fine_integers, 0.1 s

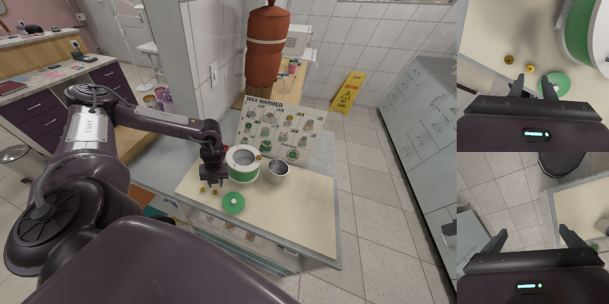R 458 -352 336, 0 0 -100, 0 100 0, 110. L 379 283 90, 0 0 -100, 62 -78 0, 36. Base. Head 34 48. Camera 120 44 688, 56 37 -74, 55 -83 0
45786,-35218,33649,-7,31413,-33,11000,37853,28260,9037,29637,10330,-36,3575,0,0,0,5856,8370

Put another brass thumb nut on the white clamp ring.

45816,-35245,33619,-5,31419,-35,11000,37287,28651,6292,29195,11490,-14,3575,-11,-4,2,5851,8369
